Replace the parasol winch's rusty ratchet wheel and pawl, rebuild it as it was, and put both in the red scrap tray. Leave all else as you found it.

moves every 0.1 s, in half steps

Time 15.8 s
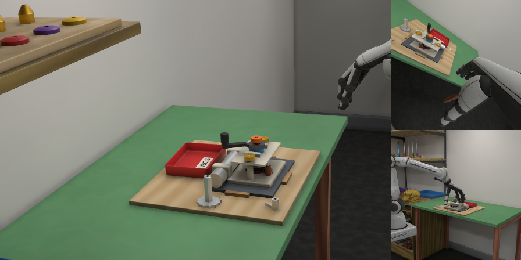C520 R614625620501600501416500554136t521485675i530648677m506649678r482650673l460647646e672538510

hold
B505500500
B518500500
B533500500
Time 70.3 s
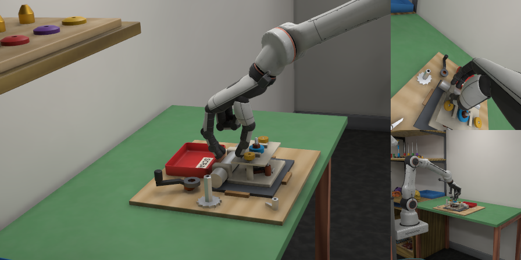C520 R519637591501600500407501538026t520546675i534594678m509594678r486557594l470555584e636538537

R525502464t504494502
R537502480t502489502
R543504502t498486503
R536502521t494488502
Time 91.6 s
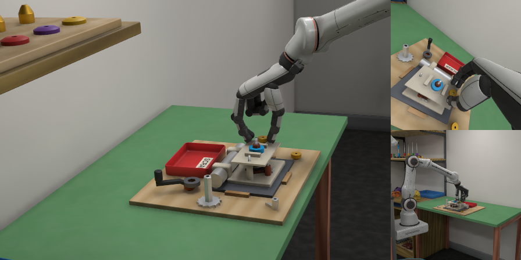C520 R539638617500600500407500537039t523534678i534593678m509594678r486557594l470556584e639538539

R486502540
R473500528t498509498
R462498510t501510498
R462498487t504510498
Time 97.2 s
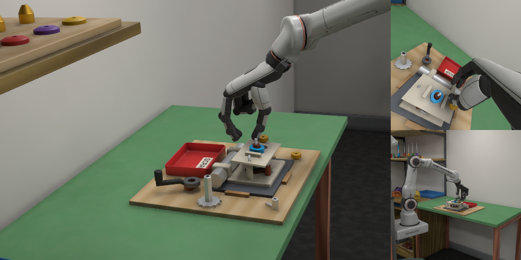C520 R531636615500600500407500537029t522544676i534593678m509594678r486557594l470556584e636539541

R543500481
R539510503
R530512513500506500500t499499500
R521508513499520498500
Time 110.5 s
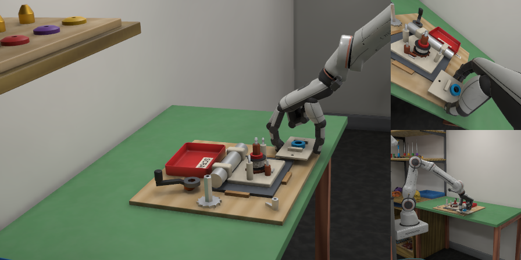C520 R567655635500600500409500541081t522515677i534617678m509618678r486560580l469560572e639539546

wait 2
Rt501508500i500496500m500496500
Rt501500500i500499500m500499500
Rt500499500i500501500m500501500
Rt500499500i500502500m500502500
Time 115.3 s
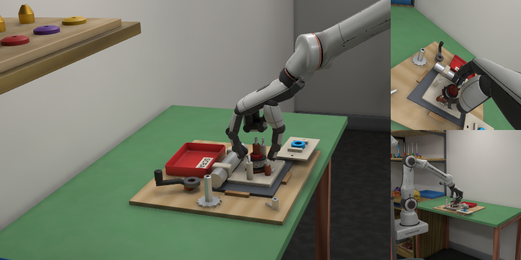C520 R536643602498600501407498537055t521529677i534605678m509605678r486557594l470555584e643537535

R501530498
R501518498
R502506501
R502500501
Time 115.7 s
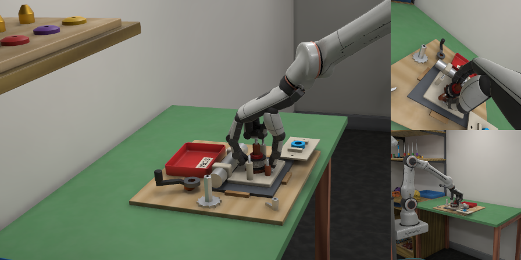C520 R536648602497600501407497537055t521529677i534605678m509605678r486557594l470555584e641538536

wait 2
Rt500507499i500495500m500495500
Ri500490500
Ri500495500m500495500
Rt500503500i500496500m500495500
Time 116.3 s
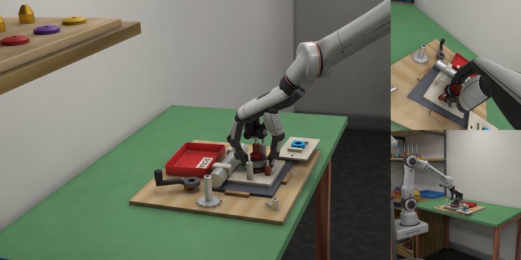C520 R536648602497600501407497537042t522535676i534597678m509600678r486557594l470555584e641538536

Rt500502500i500498500m500495500
Rt500503500m500497500
Rr500500499
Rt500501500r499500500
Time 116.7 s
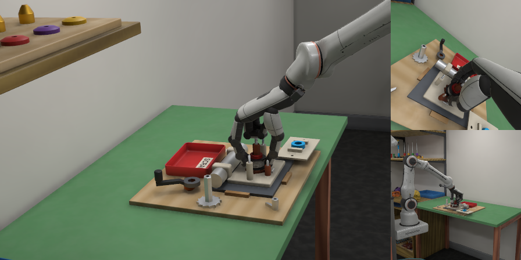C520 R536648602497600501407497537037t522537676i534595678m509595678r486557594l470555584e641538536

R502492501t500502500m500499500r500500499
R502478501t500506499i500497500m500497499r500501497l500501498
R502466501498500501500t501511497i499495499m500495498r500500496l501500496
R502458501t499500500i500500501m500501500r500500501l500500501
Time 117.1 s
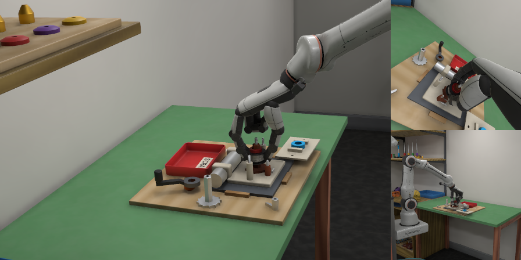C520 R537643602497600500407497537030t522541676i533593678m509592677r486557591l470556582e643537535

R500454500498500501500t499498501i500501500
R499448502t499497501i500501500
R502454501
R502462501
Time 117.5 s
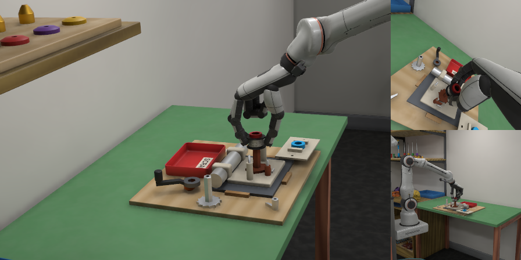C520 R536633602496600499407497537036t521537677i534595678m509595677r486557594l470556585e645537532

R500474500500500500500
Rt500501500
hold
hold
hold
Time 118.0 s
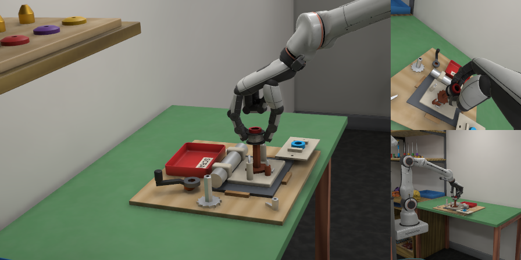C520 R536631602496600499407497537036t521538677i534595678m509595677r486557594l470556585e646537532

R502492499506500500500
R502484494510500501500
R496476491508500502500
R487476486504502501500
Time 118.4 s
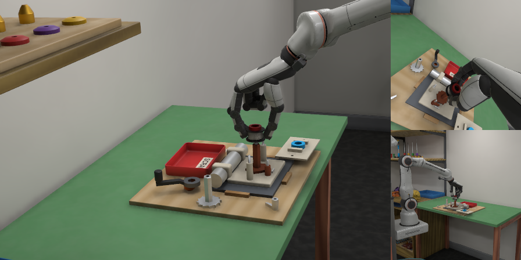C520 R536629601496600504407495537036t521538677i534595678m509595677r486557594l470556585e649537530

R470484466500504500500
R451496446500506500500
R443506437501508498500
R440508434500508500500
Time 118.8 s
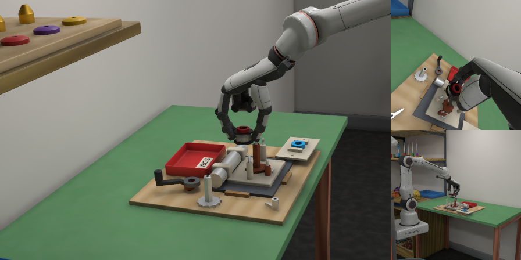C520 R526627591497600505409495541036t521538677i534595678m509595677r486557594l470556585e647537531

R438510434499508502500
R442512435499508502500
R445514438499508502500
R449516441499508502500
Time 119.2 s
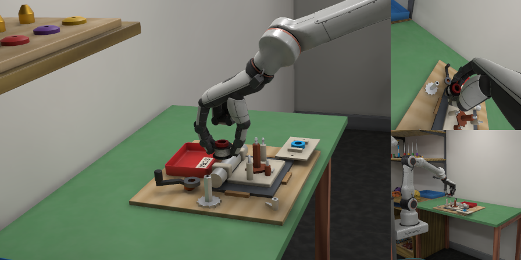C520 R513630577497600506412494547036t521538677i534595678m509595677r486557594l470556585e641538533

R456518450499506502500
R467518463499504502500
R481518480
R494516492499502502500
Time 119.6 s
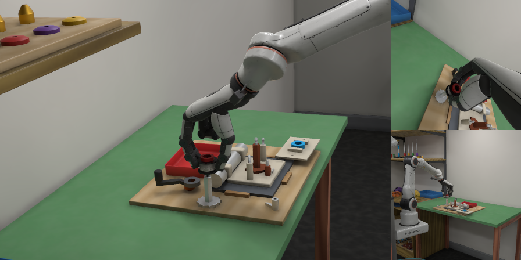C520 R505634569497600506414494550036t521538677i534595678m509595677r486557594l470556585e634538534

R501508498
hold
hold
hold
hold
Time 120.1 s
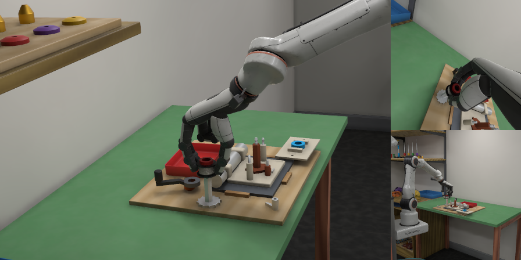C520 R505636568496600506414494551036t521538677i534595678m509595677r486557594l470556585e633538534

hold
hold
R504498501
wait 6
R499500502
R499500504
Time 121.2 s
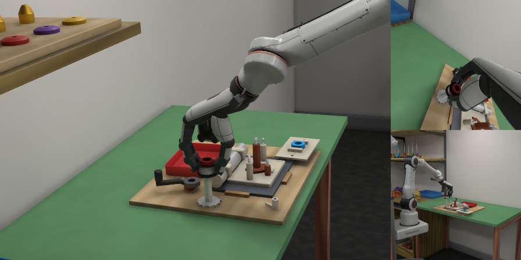C520 R505636568496600506414494551036t521538677i534595678m509595677r486557594l470556585e633538534

R499502502
R502504501
R502506501
R502506501
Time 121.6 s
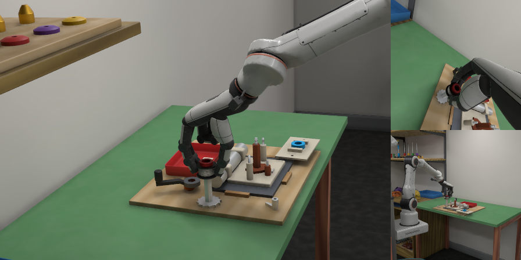C520 R504637569496600506414494551036t521538677i534595678m509595677r486557594l470556585e633538534

R502506501
R502506501
R502504501
R502502501
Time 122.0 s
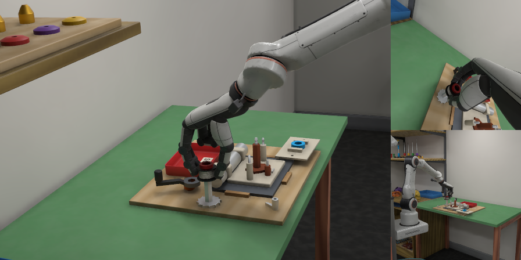C520 R504638569496600506414494551036t521538677i534595678m509595678r486557594l470556585e632539534

R502500501
hold
hold
R502510501
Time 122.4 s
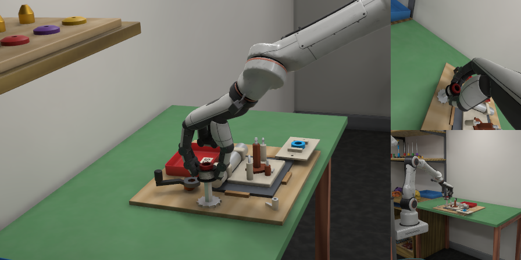C520 R504639569496600506414494551036t521538677i534595678m509595678r486557594l470556585e632539534

R502522501499500498500
R502528501
R501528502
R501530502
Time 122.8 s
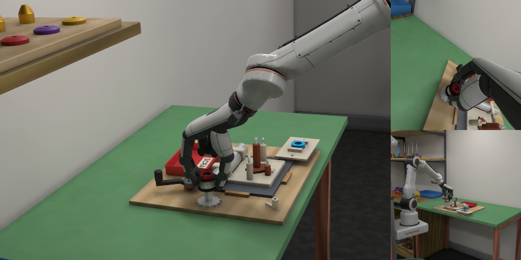C520 R504646569498600505414495551036t521538677i534595678m509595678r486557594l470556585e629539535

R501530502498500499500
R502528501
R502528501
R502520501498500499500
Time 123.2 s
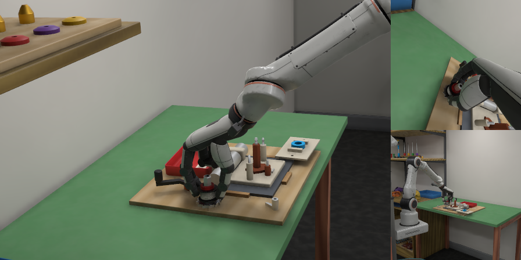C520 R504652569498600504414496550036t521538677i534595678m509595678r486557594l470556585e626540536

R502512501
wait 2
R502498501
hold
Rt500497500i500503500m500503500
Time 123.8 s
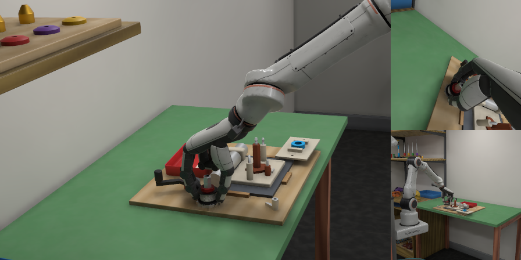C520 R504653569498600503414497551036t521538677i534595678m509595678r486557594l470556585e625540536

Rt500492500i500508500m500508500
Rt500491500i500509500m500509500
hold
hold
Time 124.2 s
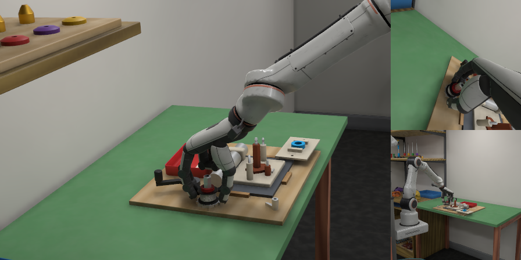C520 R504653569498600503414497551053t521529677i534604678m509604678r486557594l470556585e625540536

hold
R502496501
R502484501
R502468501
R502446501
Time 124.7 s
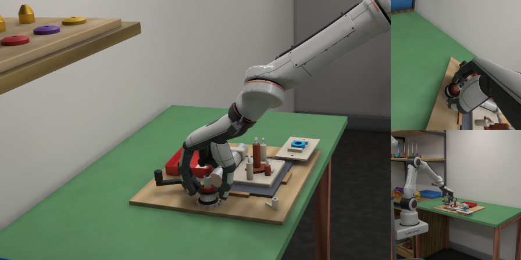C520 R504650569498600503414497551054t521529677i534604678m509604678r486557594l470556585e626540536

R502436501
R502444501
R502462501
R502482501
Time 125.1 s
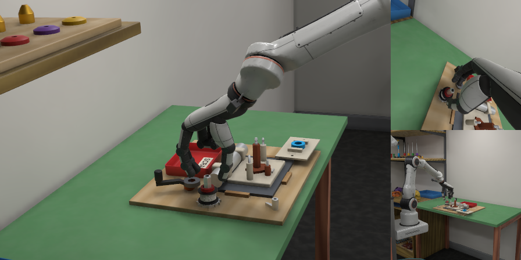C520 R504639569498600503414497551054t521529677i534604678m509605678r486557594l470556585e631539535

hold
hold
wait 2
Rt501498500i500502501m500499500
Rt500489502i498513503m499488495
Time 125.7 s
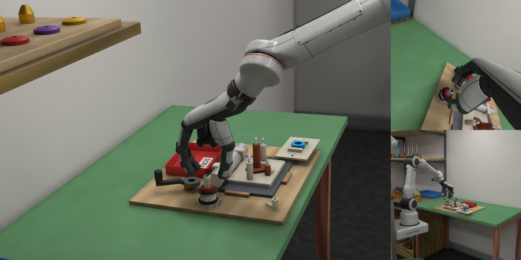C520 R504638569498600503414497551056t521527677i534607679m509604677r486557594l470556585e631539535

Rt500474502i494527502m498469471
Rt500464499i494536498m499461444
Rt501470497i492526496m501474440
Rt500482496i493515496m502491463
